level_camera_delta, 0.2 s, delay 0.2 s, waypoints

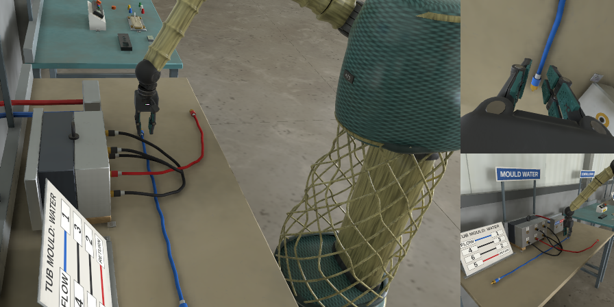R -215 863 1445, -4 100 8, -96 -2 -28, 32. Camera 925, 7 54 84, 99 -12 0

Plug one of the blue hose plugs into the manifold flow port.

R501503500500500500500
